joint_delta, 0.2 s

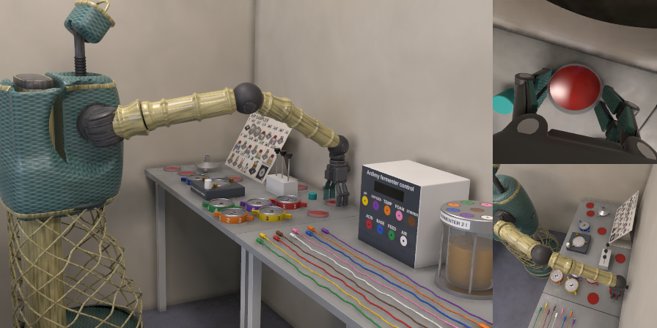R joints 107 25 26 54 -37 -59 9, 971 -413 19, 1 1 -100, -8 -100 -1, 86. Torso joints 571. Base. Camera -618 -2487 780, 48 85 -23, 87 -49 2

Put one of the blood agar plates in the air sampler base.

R517507507515487491510497 T498 B500500500
